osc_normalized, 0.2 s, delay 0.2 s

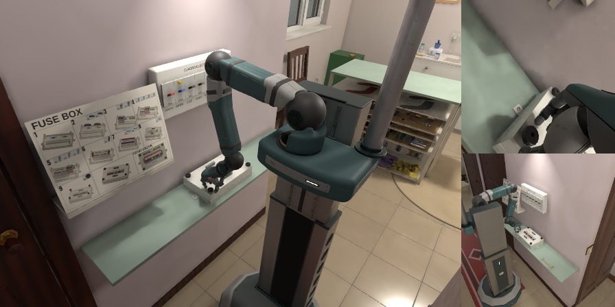R 56 -371 80, -9 -4 -99, 14 -99 3, 23, tips 15 21 124, 15 74 125, 6 44 74. Base. Camera 754 339 936, -63 -54 -56, -66 75 3

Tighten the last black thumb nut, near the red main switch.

[0.008, 0.001, -0.002, -0.050, 0.135, 0.182, 0.54, 0.000, 0.000, 0.000, 0.000, 0.000, 0.000, 0.000, 0.000, 0.000, 0.000, 0.000, 0.000]
